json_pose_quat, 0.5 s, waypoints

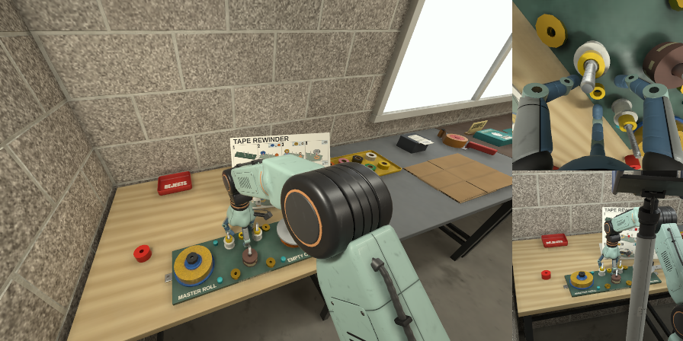R 515 226 15, 0 0 -100, -72 69 0, 57, tips 0 -37 146, 32 18 146, -32 18 146. Base. Camera 65 205 619, 81 -5 -58, -6 -100 0
{"arm": {"position": [0.515, 0.226, 0.015], "rotation": [0.002, 0.394, -0.919, 0.000], "gripper": 0.057, "thumb": [0.000, -0.037, 0.146], "index": [0.032, 0.018, 0.146], "middle": [-0.032, 0.018, 0.146]}, "base": [0.000, 0.000, 0.000]}

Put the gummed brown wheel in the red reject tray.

{"arm": {"position": [0.515, 0.226, 0.032], "gripper": 0.062, "thumb": [0.000, -0.039, 0.146], "index": [0.034, 0.020, 0.146], "middle": [-0.033, 0.019, 0.146]}}
